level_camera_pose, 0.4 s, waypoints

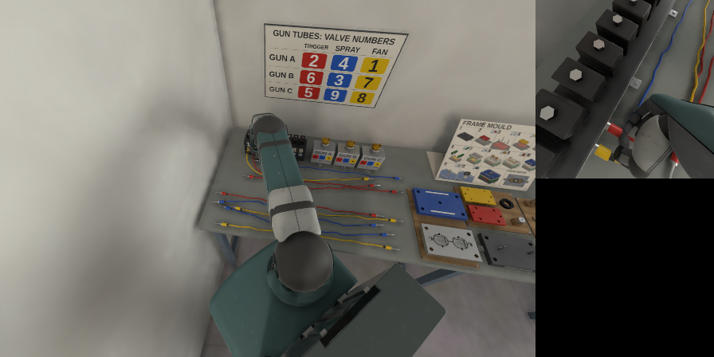R -78 912 790, -59 72 37, 72 68 -17, 0, tips 17 38 105, 19 54 108, 7 45 63. Base. Head -37 55. Camera 953, 0 82 57, 100 0 0
R480728448441572537572568483000t500500500i500500500m500500500 B500500500 E500500

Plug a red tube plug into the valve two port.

R480728446441572537572568484000t503515490i504483489
